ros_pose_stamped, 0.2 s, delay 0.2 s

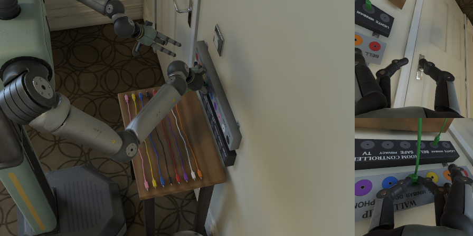R 661 52 230, 56 27 -79, -23 96 16, 6, tips 0 -12 143, 23 78 145, 0 11 146, -23 78 145. L 540 299 269, 66 30 -68, -51 86 -11, 22, tips 0 20 145, 23 -102 129, 0 -20 147, -23 -102 129. Base. Camera 242 -971 1551, 17 55 -82, 97 -24 4
right_pose: {position: {x: 0.6609, y: 0.0519, z: 0.2304}, orientation: {x: -0.083, y: 0.941, z: 0.114, w: 0.307}}
right_gripper: {position: 0.0056}
right_thumb: {thumb_x: 0.0000, thumb_y: -0.0119, thumb_z: 0.1426}
right_index: {index_x: 0.0230, index_y: 0.0781, index_z: 0.1449}
right_middle: {middle_x: 0.0000, middle_y: 0.0114, middle_z: 0.1459}
right_ring: {ring_x: -0.0230, ring_y: 0.0778, ring_z: 0.1450}
left_pose: {position: {x: 0.5396, y: 0.2990, z: 0.2688}, orientation: {x: -0.264, y: 0.879, z: 0.053, w: 0.394}}
left_gripper: {position: 0.0222}
left_thumb: {thumb_x: 0.0000, thumb_y: 0.0204, thumb_z: 0.1446}
left_index: {index_x: 0.0230, index_y: -0.1023, index_z: 0.1293}
left_middle: {middle_x: 0.0000, middle_y: -0.0196, middle_z: 0.1465}
left_ring: {ring_x: -0.0230, ring_y: -0.1024, ring_z: 0.1290}
base: {forward: 0.0000, left: 0.0000, turn_left: 0.000}

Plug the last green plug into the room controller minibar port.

right_pose: {position: {x: 0.6663, y: 0.0517, z: 0.2311}, orientation: {x: -0.081, y: 0.940, z: 0.115, w: 0.310}}
right_gripper: {position: 0.0000}
right_thumb: {thumb_x: 0.0000, thumb_y: 0.0169, thumb_z: 0.1257}
right_index: {index_x: 0.0230, index_y: 0.0772, index_z: 0.1449}
right_middle: {middle_x: 0.0000, middle_y: -0.0336, middle_z: 0.1119}
right_ring: {ring_x: -0.0230, ring_y: 0.0776, ring_z: 0.1451}
left_pose: {position: {x: 0.5414, y: 0.2991, z: 0.2678}, orientation: {x: -0.264, y: 0.879, z: 0.053, w: 0.393}}
left_gripper: {position: 0.0224}
left_thumb: {thumb_x: 0.0000, thumb_y: 0.0205, thumb_z: 0.1445}
left_index: {index_x: 0.0230, index_y: -0.1030, index_z: 0.1295}
left_middle: {middle_x: 0.0000, middle_y: -0.0197, middle_z: 0.1465}
left_ring: {ring_x: -0.0230, ring_y: -0.1027, ring_z: 0.1293}
base: {forward: 0.0002, left: 0.0000, turn_left: 0.000}
